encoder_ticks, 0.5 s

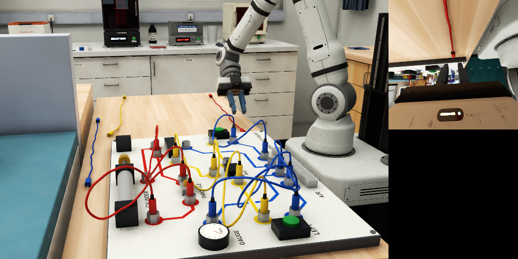R joints 47 15 130 33 78 24, 326 -113 65, 2 76 -65, -100 2 -1, 22. Torso joints 393. Base. Camera 701 1074 402, -18 -93 -31, -98 19 0
2585,2220,3522,2425,2934,2320,22,393,0,0,2048

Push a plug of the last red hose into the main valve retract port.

2584,2230,3523,2426,2928,2317,22,393,0,0,2048
